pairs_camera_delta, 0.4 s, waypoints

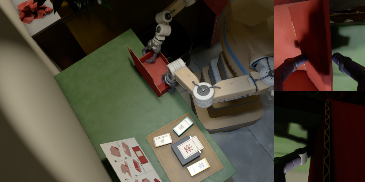R 59 -189 1855, -39 66 65, 66 69 -31, 2, tips 0 -16 143, 0 4 140. L 173 -30 1749, -9 29 95, 49 85 -20, 42, tips 0 30 146, 0 -29 147. Base. Camera 2549, -14 -33 -93

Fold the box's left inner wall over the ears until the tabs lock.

R: position x=+7 y=+7 z=+14 rotation rx=+0.2 ry=+1.1 rz=-1.1 grip=-2 thumb thumb_x=+0 thumb_y=+29 thumb_z=-15 index index_x=+0 index_y=-29 index_z=-20 | L: position x=+1 y=+4 z=+12 rotation rx=-6.5 ry=+1.2 rz=-0.6 grip=-2 index index_x=+0 index_y=+2 index_z=+0 | base forward=+0 left=+0 turn_left=+0.0
